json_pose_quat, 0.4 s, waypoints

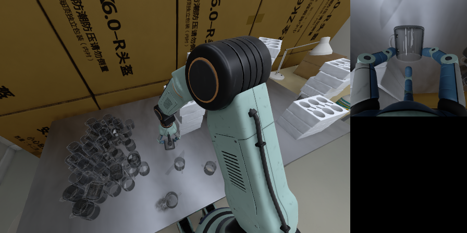R 448 58 881, 10 -5 -99, 67 74 3, 56, tips 0 -39 147, 33 21 147, -26 15 144. Base. Head -22 47. Camera 48 180 1505, 63 -26 -73, -38 -93 0
{"arm": {"position": [0.448, 0.058, 0.881], "rotation": [0.058, 0.360, 0.931, -0.006], "gripper": 0.056, "thumb": [0.000, -0.039, 0.147], "index": [0.033, 0.021, 0.147], "middle": [-0.026, 0.015, 0.144]}, "base": [0.000, 0.000, 0.000], "head": [-0.387, 0.820]}

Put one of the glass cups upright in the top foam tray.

{"arm": {"position": [0.455, 0.066, 0.881], "rotation": [0.172, 0.493, 0.853, -0.011], "gripper": 0.041, "thumb": [0.000, -0.032, 0.144], "index": [0.027, 0.011, 0.145]}}
